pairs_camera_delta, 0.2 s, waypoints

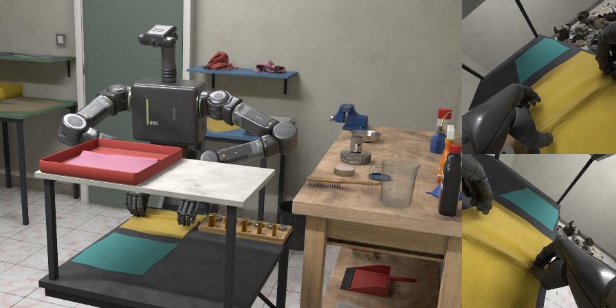R -332 223 2107, 4 99 17, -31 17 -94, 0, tips 16 44 121, 21 58 124, 4 59 124, -13 56 122, -27 58 109. L -160 233 2039, -14 96 26, 39 -19 90, 68, tips 15 -5 124, 21 -88 125, 4 -89 126, -13 -88 122, -27 -90 109. Base. Camera 767, 3 -97 -25

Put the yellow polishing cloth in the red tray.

R: position x=+1 y=+1 z=+2 rotation rx=+0.5 ry=+0.0 rz=-0.2 thumb thumb_x=+2 thumb_y=+18 thumb_z=-8 index index_x=-1 index_y=-11 index_z=-4 middle middle_x=+0 middle_y=-6 middle_z=-2 ring ring_x=+0 ring_y=+0 ring_z=+0 little little_x=+0 little_y=-1 little_z=+0 | L: position x=+0 y=+0 z=-1 rotation rx=-0.7 ry=-0.1 rz=+0.2 thumb thumb_x=+0 thumb_y=-1 thumb_z=+0 index index_x=+0 index_y=+0 index_z=+0 middle middle_x=+0 middle_y=+0 middle_z=+0 ring ring_x=+0 ring_y=+0 ring_z=+0 little little_x=+0 little_y=-1 little_z=+0
